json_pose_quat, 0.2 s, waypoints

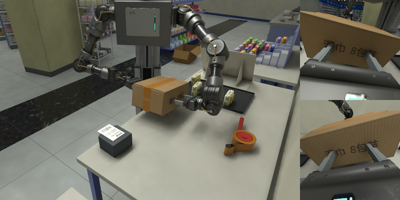R 340 47 913, 50 86 -11, 86 -48 15, 98. L 453 250 917, -47 -87 -11, -86 49 -15, 98. Base. Camera 1495 219 1494, -86 -11 -49, -13 99 0
{"right": {"position": [0.340, 0.047, 0.913], "rotation": [0.285, -0.616, -0.421, -0.602], "gripper": 0.098}, "left": {"position": [0.453, 0.250, 0.917], "rotation": [0.546, 0.332, -0.667, 0.384], "gripper": 0.098}, "base": [0.000, 0.000, 0.000]}

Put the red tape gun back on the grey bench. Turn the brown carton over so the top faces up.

{"right": {"position": [0.345, 0.055, 0.895], "rotation": [0.308, -0.667, -0.401, -0.548], "gripper": 0.099}, "left": {"position": [0.449, 0.240, 0.895], "rotation": [0.539, 0.382, -0.677, 0.324], "gripper": 0.099}}
